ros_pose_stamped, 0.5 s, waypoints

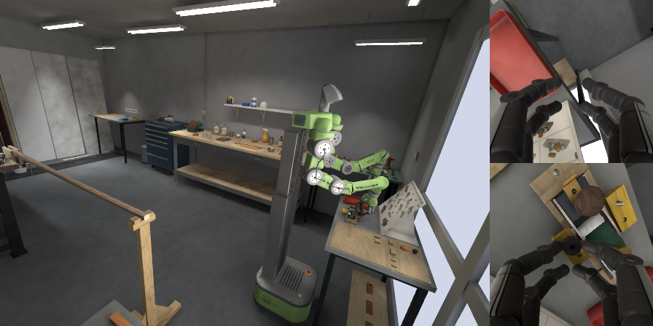R 391 107 48, -20 11 -97, -80 56 23, 23, tips 18 -18 146, 18 21 147, -18 9 147, -18 -11 146. L 441 476 135, 0 0 -100, 54 84 0, 26, tips 18 21 146, 18 -21 147, -18 -21 147, -18 21 147. Base. Camera 278 -1432 766, -44 84 -32, 87 49 8
right_pose: {position: {x: 0.3913, y: 0.1066, z: 0.0480}, orientation: {x: 0.459, y: -0.881, z: -0.097, w: 0.063}}
right_gripper: {position: 0.0234}
right_thumb: {thumb_x: 0.0183, thumb_y: -0.0180, thumb_z: 0.1464}
right_index: {index_x: 0.0184, index_y: 0.0214, index_z: 0.1467}
right_middle: {middle_x: -0.0184, middle_y: 0.0087, middle_z: 0.1466}
right_ring: {ring_x: -0.0184, ring_y: -0.0109, ring_z: 0.1465}
left_pose: {position: {x: 0.4412, y: 0.4756, z: 0.1348}, orientation: {x: -0.284, y: -0.959, z: 0.002, w: 0.001}}
left_gripper: {position: 0.0256}
left_thumb: {thumb_x: 0.0184, thumb_y: 0.0210, thumb_z: 0.1463}
left_index: {index_x: 0.0184, index_y: -0.0206, index_z: 0.1467}
left_middle: {middle_x: -0.0184, middle_y: -0.0206, middle_z: 0.1467}
left_ring: {ring_x: -0.0184, ring_y: 0.0206, ring_z: 0.1467}
base: {forward: 0.0000, left: 0.0000, turn_left: 0.000}

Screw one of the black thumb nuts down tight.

right_pose: {position: {x: 0.3913, y: 0.1066, z: 0.0480}, orientation: {x: 0.458, y: -0.881, z: -0.097, w: 0.063}}
right_gripper: {position: 0.0000}
right_thumb: {thumb_x: 0.0182, thumb_y: -0.0004, thumb_z: 0.1390}
right_index: {index_x: 0.0184, index_y: -0.0055, index_z: 0.1346}
right_middle: {middle_x: -0.0184, middle_y: -0.0208, middle_z: 0.1309}
right_ring: {ring_x: -0.0184, ring_y: 0.0197, ring_z: 0.1315}
left_pose: {position: {x: 0.4413, y: 0.4756, z: 0.1348}, orientation: {x: -0.284, y: -0.959, z: 0.002, w: 0.001}}
left_gripper: {position: 0.0255}
left_thumb: {thumb_x: 0.0184, thumb_y: 0.0211, thumb_z: 0.1463}
left_index: {index_x: 0.0184, index_y: -0.0210, index_z: 0.1468}
left_middle: {middle_x: -0.0184, middle_y: -0.0210, middle_z: 0.1468}
left_ring: {ring_x: -0.0184, ring_y: 0.0209, ring_z: 0.1468}
base: {forward: -0.0001, left: 0.0000, turn_left: 0.000}
